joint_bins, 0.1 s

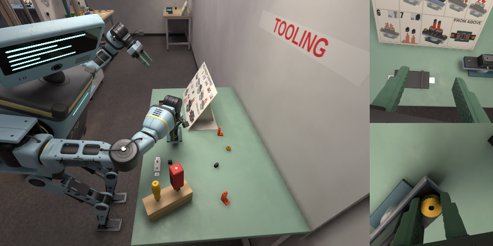R joints 104 6 -75 70 -106 99 95, 564 -6 928, 1 0 -100, -56 -83 0, 24. L joints 114 80 -46 130 -90 92 42, 427 350 1186, 65 -10 -76, -15 -99 0, 58. Torso joints 420. Base. Camera 569 -654 1590, 6 75 -66, 100 -7 1

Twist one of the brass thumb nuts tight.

129 129 126 129 130 127 110 38 128 128 128 128 128 128 128 134 128 128 128 128
